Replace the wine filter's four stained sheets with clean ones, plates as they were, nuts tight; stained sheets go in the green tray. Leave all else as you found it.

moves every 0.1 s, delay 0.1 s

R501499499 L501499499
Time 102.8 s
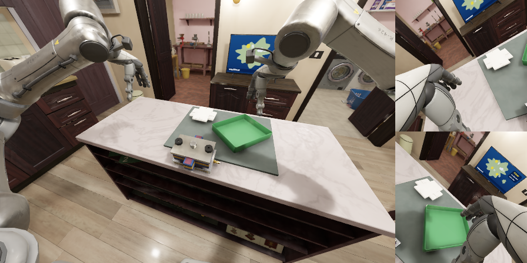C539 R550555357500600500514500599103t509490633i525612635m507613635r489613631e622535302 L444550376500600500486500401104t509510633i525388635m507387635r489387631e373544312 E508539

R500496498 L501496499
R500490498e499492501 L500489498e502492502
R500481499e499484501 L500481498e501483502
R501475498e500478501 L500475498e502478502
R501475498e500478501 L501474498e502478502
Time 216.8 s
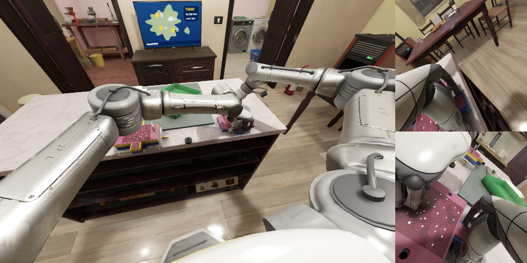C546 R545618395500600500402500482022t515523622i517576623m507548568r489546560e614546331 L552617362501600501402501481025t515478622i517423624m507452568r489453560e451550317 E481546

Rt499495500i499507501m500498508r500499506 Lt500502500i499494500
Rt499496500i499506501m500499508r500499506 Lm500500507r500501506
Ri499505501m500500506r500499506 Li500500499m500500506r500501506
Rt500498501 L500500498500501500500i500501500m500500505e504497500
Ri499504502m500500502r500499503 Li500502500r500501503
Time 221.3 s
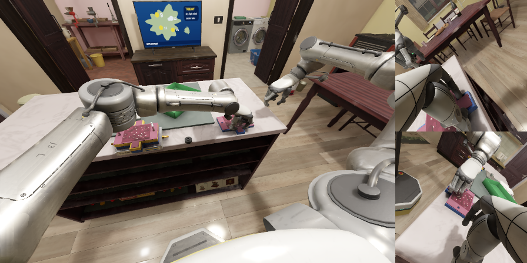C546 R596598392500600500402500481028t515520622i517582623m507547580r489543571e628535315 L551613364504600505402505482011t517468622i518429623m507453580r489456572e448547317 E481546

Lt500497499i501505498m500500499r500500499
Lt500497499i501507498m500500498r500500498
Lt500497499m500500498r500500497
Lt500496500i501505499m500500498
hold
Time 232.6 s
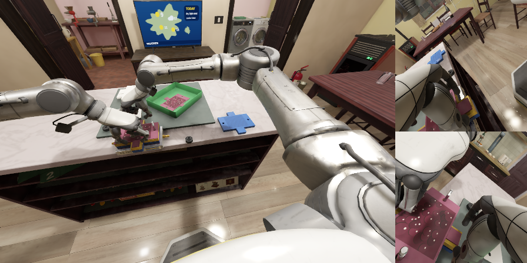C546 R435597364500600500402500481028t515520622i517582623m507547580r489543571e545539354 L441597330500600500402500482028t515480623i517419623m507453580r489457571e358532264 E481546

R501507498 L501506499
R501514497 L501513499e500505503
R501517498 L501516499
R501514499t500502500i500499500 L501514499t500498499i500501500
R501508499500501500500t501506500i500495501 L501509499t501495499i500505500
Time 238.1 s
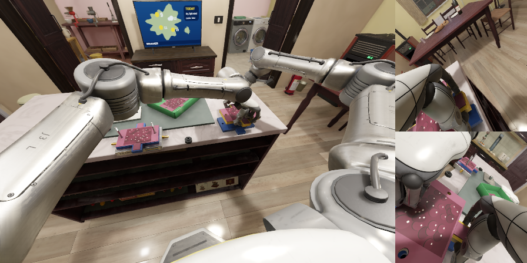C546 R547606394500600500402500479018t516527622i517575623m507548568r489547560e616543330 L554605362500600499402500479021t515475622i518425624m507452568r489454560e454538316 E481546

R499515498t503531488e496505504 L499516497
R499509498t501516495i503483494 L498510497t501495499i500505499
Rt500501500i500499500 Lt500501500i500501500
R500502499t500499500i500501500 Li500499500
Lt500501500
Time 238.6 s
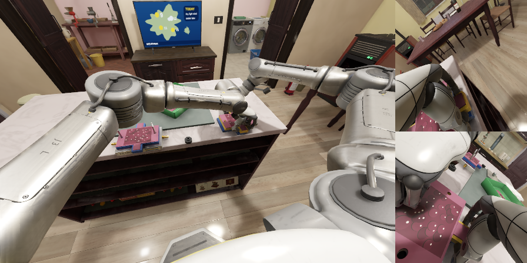C546 R547614394499600500402499479020t516525622i517575623m507548568r489547560e615545331 L554613362500600500402500479022t515476622i517424624m507452568r489454560e454543316 E481546

Rt500501500i500501501 L499500499t500501500i500499499
Rt500501500i499502501 Lt500501500
Rt500497500i499506502m500500501 Lt499505500i500495499m500500501
Rt499495500i498507502m500499506r500498505 Lt499506500m500501506r500502505
Ri498508502r500497507 Lm500502508r500501506
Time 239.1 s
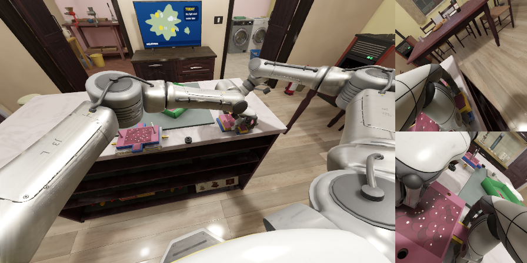C546 R547614395499600500402499479024t515522622i517577622m507548569r489546561e615546331 L554613362500600500402500479027t515479622i517420623m507452569r489454561e454543316 E481546

Rt500498500i499508502m500500507r500497507 Lt499504500i499500500m500501508r500501506
Ri499507502m500500506r500499505 Lm500500506r500501505
Rt500501500i499506502m500500505r500500504 Lt500501501r500502505
Lm500500502r500501503
Ri499505502
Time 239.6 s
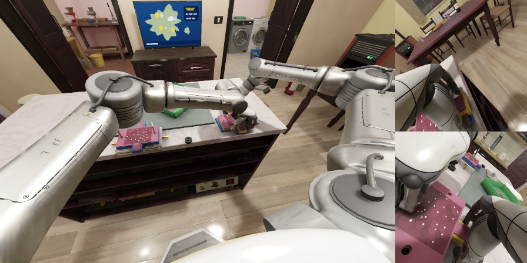C546 R547614395499600500402499479028t515520622i517582623m507547579r489543571e615546331 L554613362500600500402500479031t514483622i516419623m507453579r489457570e454543316 E481546

R499496499m500500501 L499496499t500500501
R500486499 L500490499t500499501
R500475498i499502501 L499485499501500499500t501495500i501503500
R500467498i500496499 L499484499t502492499i501507500e500492499
R510467500i501495499 L498487500501500499500t502490499i501509500
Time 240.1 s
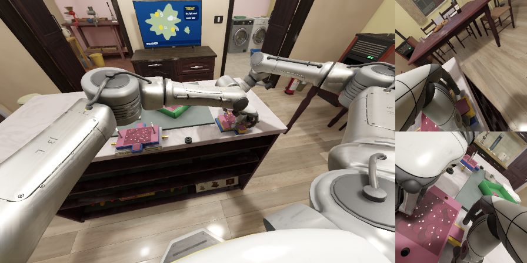C546 R547607394499600500402500479030t515520622i516586625m507547580r489543571e615543330 L554609362500600500402500479027t515480623i517421623m507453580r489457571e454541316 E481546

R529474505 L498492501502500499500t501492500i500504501
R545482509 L498497502502500498500t500497500i500504500
R552489510 L498498503503500498500t500501500i500501500
R554492507e505498495 L497498502t500495499i501507498m500500499r500500499
R554494501e506496494 Lt500499500i500501500m500500501r500500501
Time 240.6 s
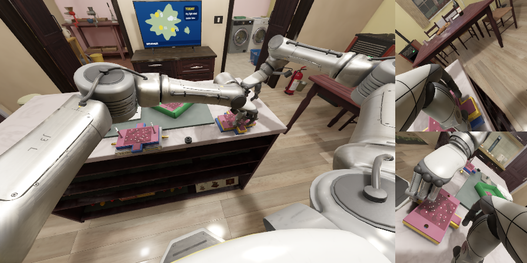C546 R566597399499600500402499479028t515520622i517582624m507547580r489543571e619540326 L553607364503600504402504479016t516472622i518428623m507453580r489457571e452539316 E481546

R554495494e509495490 Lt500498500i500502500m500500501r500500501
R553497487 Li500498501
R548499484
R539499485
R526499490
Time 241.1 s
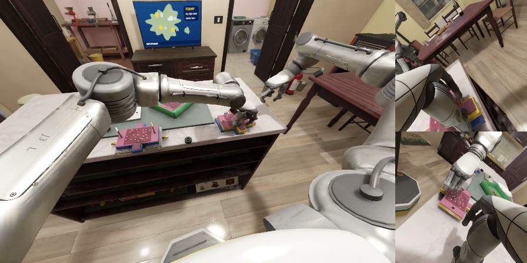C546 R593596394499600500402499479028t515520622i517582624m507547580r489543571e625536318 L553606364503600504402504479012t516469622i518429624m507453580r489457572e451539316 E481546

R511499495
hold
hold
hold
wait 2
R498498498 L498499498
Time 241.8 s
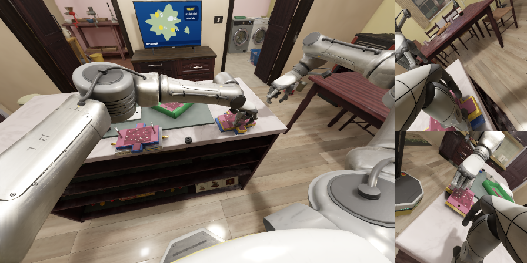C546 R598596393500600500402500479028t515520622i517582624m507547580r489543571e627536316 L553606364503600504402504479012t516469622i518429624m507453580r489457572e451539316 E481546

hold
R498498498
hold
hold
L498503498
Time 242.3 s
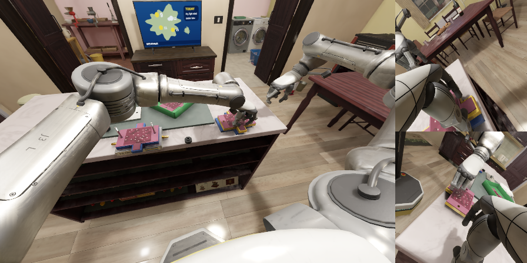C546 R598595393500600500402500479028t515520622i517582624m507547580r489543571e627536316 L553606364503600504402504479012t516469622i518429624m507453580r489457572e451539316 E481546

L497506498501500499500
L497507499
L498505499
L499504498
L500503498
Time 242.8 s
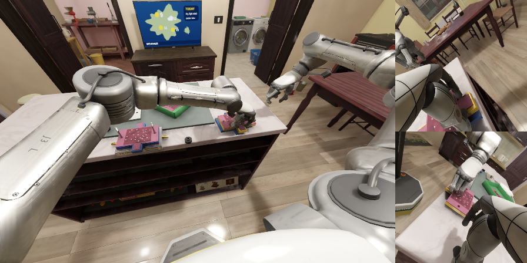C546 R598595393500600500402500479028t515520622i517582624m507547580r489543571e627536316 L552610364504600505402505479012t516469622i518429624m507453580r489457572e450540316 E481546

hold
L499502498
Lt500499501i500502500
Lt500496501i500505500
hold
Lt500500501i500501500
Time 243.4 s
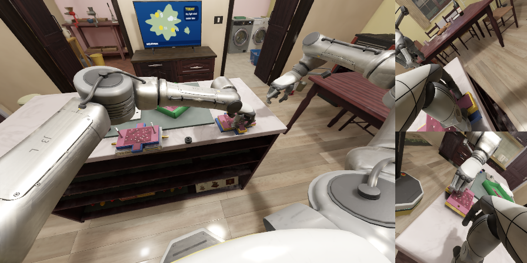C546 R598595393500600500402500479028t515520622i517582624m507547580r489543571e627536316 L552610364504600505402505479011t517469622i518431624m507453580r489457572e450541317 E481546

Lt500496499i501505498m500500499r500500499
Lt500494499i501506498m500500498r500500498
Lt500494499m500500497r500500497
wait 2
L500501498
L500499498
L500495498
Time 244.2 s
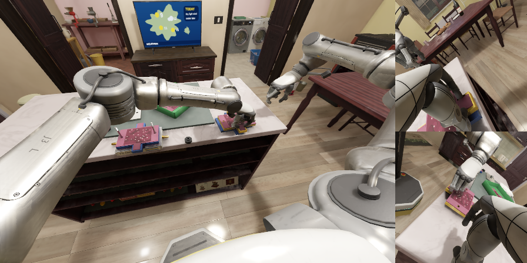C546 R598595393500600500402500479028t515520622i517582624m507547580r489543571e627536316 L552610364504600505402505479010t517468622i518431624m507453577r489457569e450541317 E481546

L499492498m500500499r500499499
L499492498
Lt500493498i501507497
Lt500492498i501508497m500499499r500500499
Lt501491497i502509496m500499498
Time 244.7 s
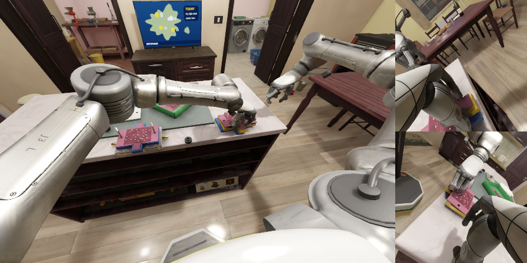C546 R598595393500600500402500479028t515520622i517582624m507547580r489543571e627536316 L552608364504600505402505479010t517468623i518431624m507453576r489456568e449539316 E481546

Lt501490497i502510496r500500498
L499495498502500501500t501489497m500500498
L499492498505500501500t501488496i502511495r500500498e504488499
L499489498507499501500t501488496i502512495m500500498
L500489497507500501500t501487495i502513494r500499499
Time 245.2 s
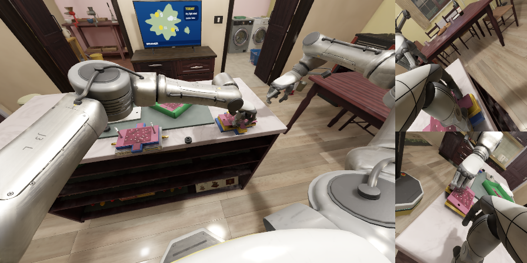C546 R598595393500600500402500479028t515520622i517582624m507547580r489543571e627536316 L552606364503600508402504479010t517468623i519431624m507452574r489456565e450537316 E481546

L500486497505500501500t501486495i501514494m500500498r500499499
L499482497504500501500t501486495r500499498
L498475498t501485495i502515493m500500498
L497469499t501484494i503516492
L491469504500498500500t501483494i503517492r500500499
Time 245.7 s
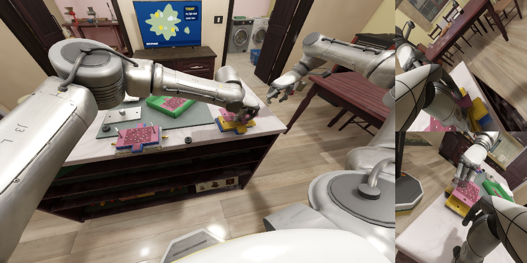C546 R598595393500600500402500479028t515520622i517582624m507547580r489543571e627536316 L552598364501599516402505479010t517468622i518431624m507452571r489454563e449528315 E481546

L483473509500495500500t502483494m500499499e491486497
L473482515500492500500t502482493i504518491m500499498r499499498e485488497
L465490520500490499500t502482493e481494499
L461497522499489499500t502482494i503518491e480499500
L461499523499488500500t501483494e481500499
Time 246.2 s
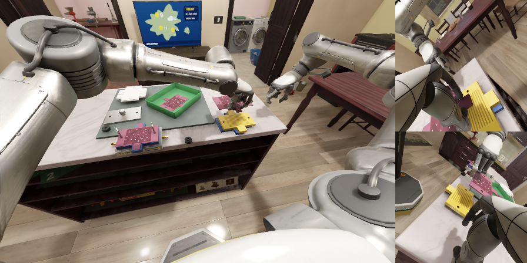C546 R598595393500600500402500479028t515520622i517582624m507547580r489543571e627536316 L542587370500599516405505469010t517467622i520431624m507451568r489454561e441521313 E481546

L461500523500489500500t502483494e482501499
R500499498 L461500523500489500500t502483494e484501499
L461499523500489500500t502483494i503517492
L461498523500488500500t502483494
L462498523500489500500t502484494
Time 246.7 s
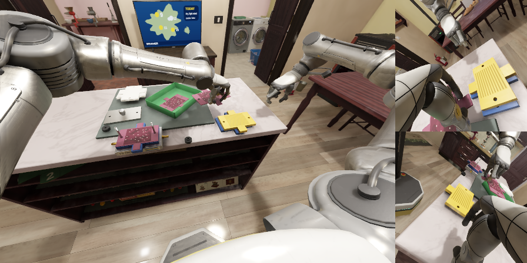C546 R598595393500600500402500479028t515520622i517582624m507547580r489543571e627536316 L521587383498599515413505450010t517467623i519431624m507451568r488453560e430520312 E481546

L461499523499489500500t502484494i501516492
L462500522499489500500t502485494e491503499
L461499522500488500500
L462498522501489500500
L461499523500489500500t502483494
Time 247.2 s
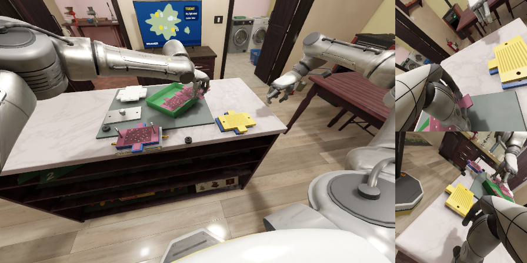C546 R598595393500600500402500479028t515520622i517582624m507547580r489543571e628536316 L501587396495599512426505433010t517468622i518431624m507451568r488453560e423521311 E481546

L461499524500489500500
L463501522500489500500t502483494i503517492
L467507519500490501500e502509503
L472514516500491501500e504512504
L483518509t502483494e504513504
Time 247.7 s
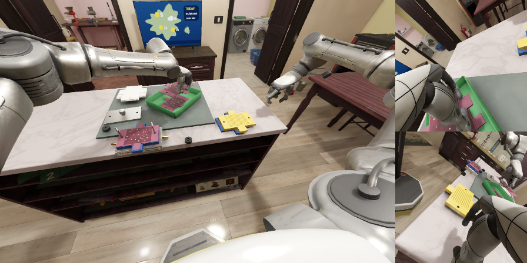C546 R598595393500600500402500479028t515520622i517582624m507547580r489543571e628536316 L482588408493599510440504420010t517468623i518431624m507451568r488453560e419524311 E481546

L493518502t502484494
L499510499501500500500
Lt502484494i503516492
Lt502484494
Lt502484494
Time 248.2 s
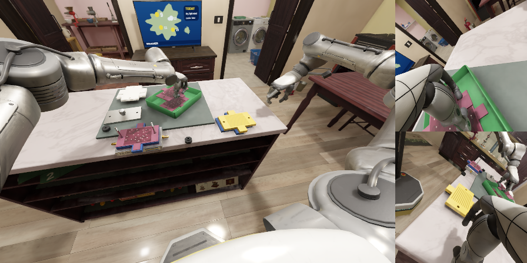C546 R598595393500600500402500479028t515520622i517582624m507547580r489543571e628536316 L477595411493599510444504418010t517468623i518431624m507451568r488453560e419528312 E481546

R499496498 L499500498t502484494
R499485498 L499509498t502484494
R497472498 L500519498t502484494
R489464497 L500529498t502484494
R479465495 L499532498t502484494
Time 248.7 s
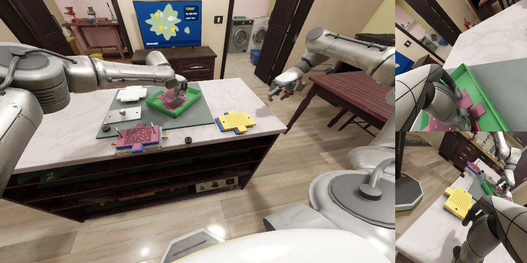C546 R598590392500600500402500479028t515520622i517582624m507547580r489543571e628534315 L477599411492599510443504418010t517468623i518431624m507451568r488453560e419531313 E481546

R471476493 L499528498t502484494
R465488493 L500519498t501488496i502512494e506513503
R463496492 L500509498t501496499i501504499
R463498492 L500502498t500501500i500499500
R464499492500501500500e495498506
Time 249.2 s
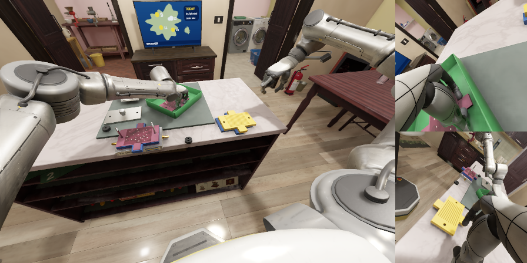C546 R583580390500600500402500479028t515520622i517582624m507547580r489543571e627531315 L478611411493599510443504418011t517468623i518431624m507451568r488453560e420538314 E481546

R463499492 L499498498
R463499492 L499486498
R463499491 L499471498t500503500i500497500
R463498491 L500455498t499506500i499494500m500501504r500502504
R463497491 L499446496t499508500i499492500m500502508r500501506e502473496
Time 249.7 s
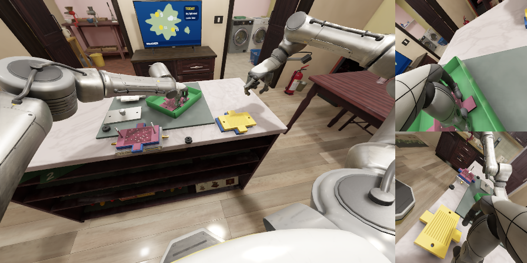C546 R564580386501600500402501480028t515520622i517582624m507547580r489543571e626530317 L477606411493599510444504418013t516469623i518430624m507451568r488453560e419535313 E481546

R463498492 L496444490500501500500t499509500i499491500m500502508r501501506e496468492
R462499492 L492449482500503500500i499494499m499500506r501501506e487470489
R462498492 L485465468498508500500m499499504e471478484
R462498492 L479481456497513499500r500501503e458487480
R463498492 L475493448497515499500m500500502
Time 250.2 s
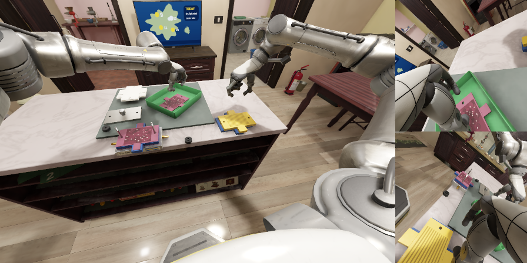C546 R544579383501600500402500480028t515520622i517582624m507547580r489543571e621531323 L474581404493599511439504421028t515480622i516419623m506453578r489456570e411519307 E481546

R463499491500501500500 L475498446497515499500
R464499492e484501515 L475500447497515499500
R464499492e483500515 L475500447496515499500
R463499492e482500515 L475501447496515499500
R463499492 L476501446496515499500
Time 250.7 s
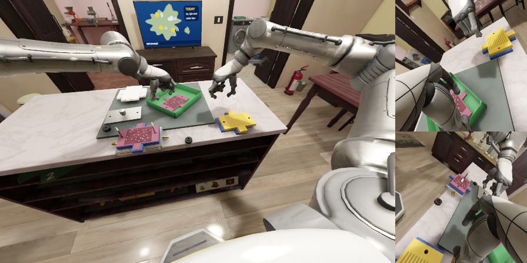C546 R525579379501600500402501481028t515520622i517582624m507547580r489543571e614532330 L462579378497600509420503440028t515480622i516419623m506453580r489456571e387516293 E481546

R463498492 L475501446496515500500e467506470
R463499492 L475500446496515500500e470506470
R464499492 L476500447496515499500e472508470
R463499492 L476502447496515499500e473510469
R463498492501501501500 L476508449496516499500e476513471
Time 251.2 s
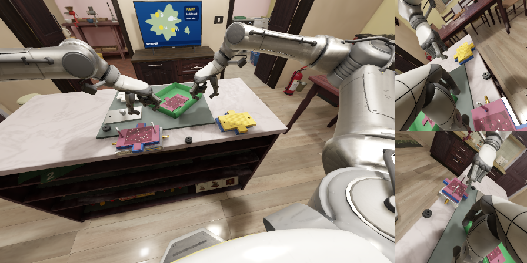C546 R506579376501600499402501481028t515520622i517582624m507547580r489543571e604532338 L450579351499600505407501463028t515480622i516419623m506453580r489456571e369518275 E481546

R463498492 L478517454496515499500e480516476
R464499492 L485532467497510500500e486519486
R464499493 L492545480e491522496
R464499493 L497546491e496523504
R464499493 L499537497e499517506
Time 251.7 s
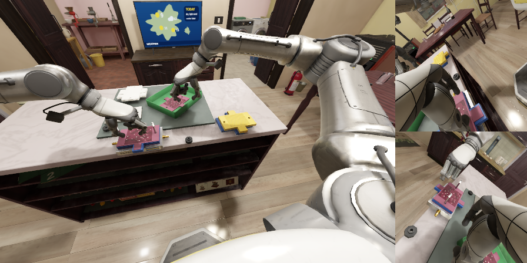C546 R487579373501600500402501482028t515520622i517582624m507547580r489543571e591532345 L441592331500600501402500482028t515480622i516419623m506453580r489456571e360526264 E481546

R464499492 L500521498
R465499492
R465499492
R464500492 L501499499
R464501493500501500500
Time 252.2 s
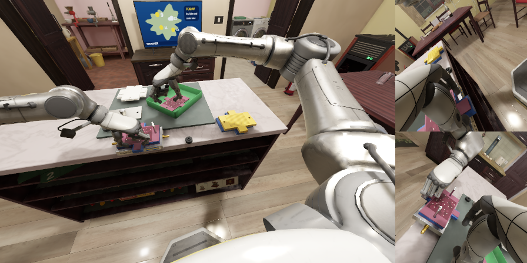C546 R468579369501600500402501482028t515520622i517582624m507547580r489543571e575532350 L441602330500600500402500482028t515480622i516419623m506453580r489456571e359530265 E481546

R464501493e466498505
R464500493
R465500493
R466504493
R467509493
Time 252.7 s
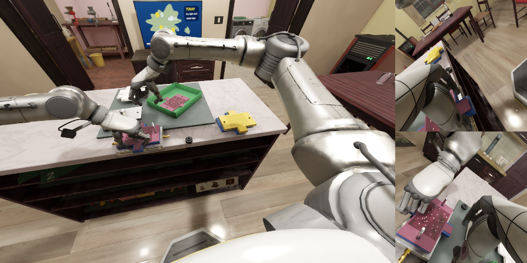C546 R448580366501600500402501482028t515520622i517582624m507547580r489543571e557532353 L441602330500600500402500482028t515480622i516419623m506453580r489456571e359530265 E481546

R472517495
R479525496e478514501
R488531497e487516501
R496534498e493521502
R501533499e497521502
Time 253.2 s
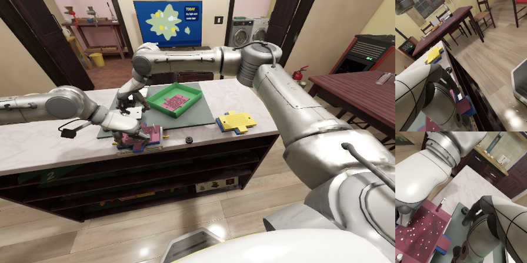C546 R435591364501600500402501482028t515520622i517582624m507547580r489543571e545537353 L441602330500600500402500482028t515480622i516419623m506453580r489456571e360530265 E481546

R502529499e500517501
R501517498
R501506499
hold
hold
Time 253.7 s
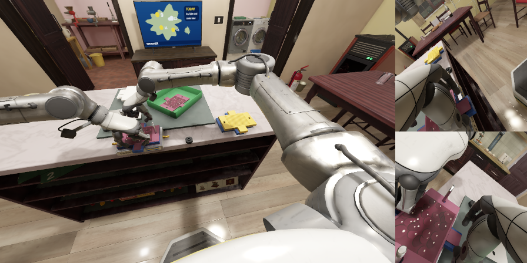C546 R434603364501600500402501482028t515520622i517582624m507547580r489543571e544544354 L441602330500600500402500482028t515480622i516419623m506453580r489456571e359530265 E481546

R501498499
hold
R502498499 L502499500
hold
R502499500 L502500500
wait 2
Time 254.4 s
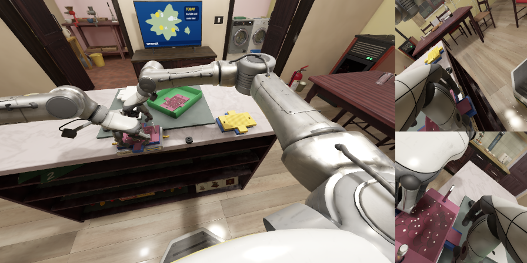C546 R435602364501600500402501482028t515520622i517582624m507547580r489543571e545544354 L441602330500600500402500482028t515480622i516419623m506453580r489456571e360530266 E481546

hold
R502506497 L502506499
R502513496 L502513500
R501517497 L501516500
R501515499i500498500 L501514500i500501500
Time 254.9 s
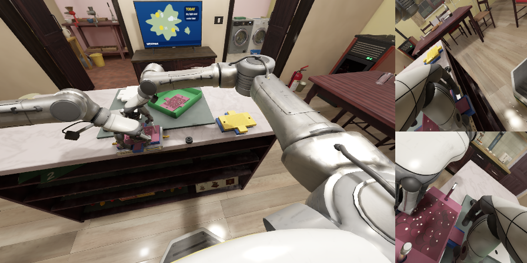C546 R435605363501600500402501483028t515520622i517582624m507547580r489543571e545545354 L442605331500600500402500482028t515480622i516419623m506453580r489456571e360532267 E481546

R502509499t501503500i501495500 L501509499t501496500i501505500
Rt501507500i501492500 L501503499500501500500
R501499499500500501500t502510500i501490500 Lt501496500i501505500
Rt500499500i500495500 L502499499500500500500t501496500
Rt501510497i502489495m500500498r500500499 L502499499500499500500t500496499i500505499
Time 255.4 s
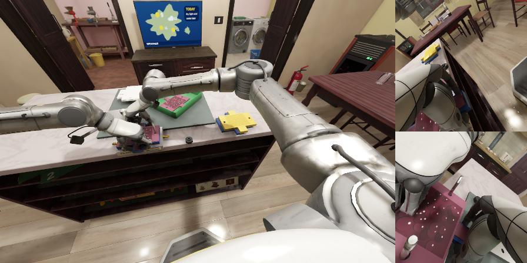C546 R435610363500600500402500482021t515524622i517575624m507547580r489543571e545548354 L441610331500600500402500483023t515477622i517423623m506453580r489456571e360534267 E481546

Rt502522493i504478489m500500496r500500497 Lt501484496i502515494m500500497r500500498
Rt503532488i506472484 Lt502475492i504524489r500500497
Rt503531490m500500497r500500497 L501499499t502477493i504522490m500500496r500500497
R502497499t503532489i506471485m500500497r500500497 L501498499t502479494i504520492m500500497r500500497
R503490500500499500500t503531489m500500497r500500497 L503491500t501482495i503518493m500500497r500500497
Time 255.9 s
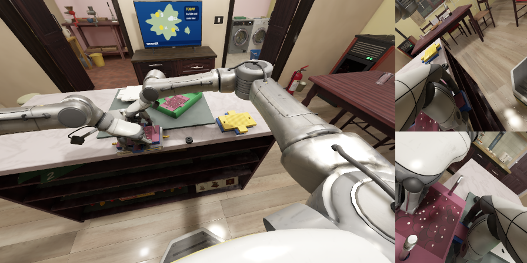C546 R435610363500600500402500482019t516525622i518573623m507547576r489543568e545548354 L442610331501600500402501482019t516474622i517426623m506453577r489456568e360534267 E481546

R503482501t503531489m500500497r500500497 L504483501500499500500t501483496i503517494m500500497r500500497
R502474500501499500500t503531489m500500497r500501497 L504475500t501485497i502516495m500500497r500499497
R502469499t503531489m500500497r500501497 L503469499t501485496i502515495m500500497r500499497
R502466500t503531489m500500497r500501497e498482499 L502466499t501485496i502513495m501500497r500499497e502484497
R502465500t503531489m500501497r500501498e497481498 L502465500t501487497i502512496m501500497r500499498e503484498
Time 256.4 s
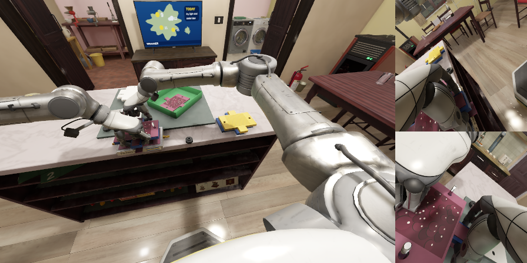C546 R436600363500600501402500481018t516526622i517574623m507547571r489544563e546544354 L443600331501600500402501481020t515475622i517426623m506453572r489456563e360530266 E481546

R502464500t503531489e497482498 L502465500t501488497i502511496m500499497r500499498e503486498
R503466500t503531489r500502499e498485498 L504467500t501488497r500499499e503487499
R514473503t503531489e508489499 L514473503t501489498m500499499e508488508
R527482507t503531489e520494500 L527482506t501489498
R542491511499499500500t503531489e533498500 L542491510t501489498
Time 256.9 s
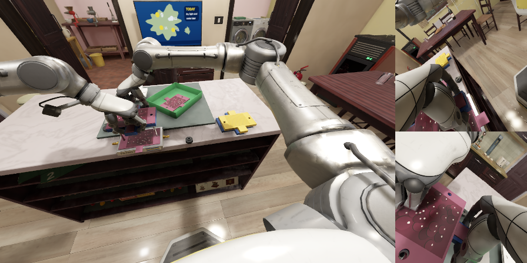C546 R438584364500600501402500481019t516525622i517574623m507548568r489547560e548534353 L445584332501600500402501481021t515475622i518426623m507452568r489454560e362521265 E481546

R551497513t503531489 L552496513500499500500t501489497
R555499514t503531489 L556499514t501489498i502510497
R555499514t503531489 L556499514t500489498e535495539
R555499514t503531489 L555499513t500489498e539493538
R555499514500499500500t503531489 L555499513501499500500t500489497
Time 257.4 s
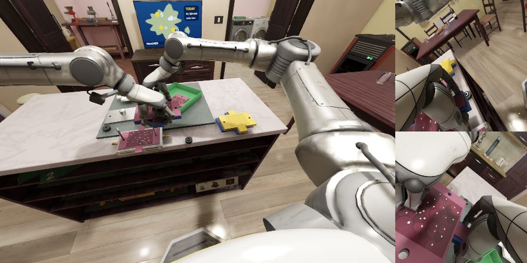C546 R462581371500600500402500481019t516525622i517574623m507548568r489547560e570534351 L469581338500600499402500480021t515475622i518425623m507452568r489454560e376517283 E481546

R555500514t503531489 L556499513t500489497
R555500514499499499500t503531489e535501488 L556499514t501490498i501510497
R554499514t503531489 L556500514t501490498e547499529
R554499514500499499500t503531489 L555499513t500490498e549499526
R554499513t503531489 L554499513501499499500t500490498e549501523
